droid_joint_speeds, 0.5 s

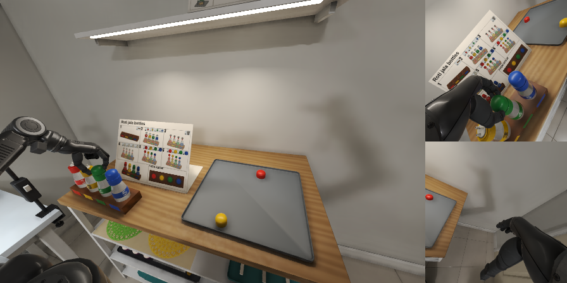R joints 123 35 -60 97 83 -115 58, 446 -158 408, 0 0 -100, 100 0 0, 96, tips 15 -12 123, 21 106 124, 4 106 125, -13 107 122, -28 104 102. L joints 95 120 -73 72 115 -82 -52, 180 724 165, 0 0 -100, -100 9 0, 33, tips 15 -23 124, 24 -71 125, 6 -71 125, -10 -43 56, -22 -42 51. Torso joints 219. Base. Camera 120 60 513, 65 58 -48, 63 -77 -7

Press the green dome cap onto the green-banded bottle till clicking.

[0.00, -0.01, 0.00, -0.01, 0.00, 0.00, 0.00, 0.00, 0.000, 0.000, 0.000, 0.000, 0.000, 0.000, 0.000, 0.000, 0.000, 0.000, 0.000, 0.000, 0.000, 0.000, 0.000, 0.04, 0.01, -0.11, 0.01, 0.01, 0.06, -0.03, 0.82, 0.000, 0.000, 0.000, 0.000, 0.000, 0.000, 0.000, 0.000, 0.000, 0.000, 0.000, 0.000, 0.000, 0.000, 0.000, 0.000, 0.000, 0.000, 0.000]
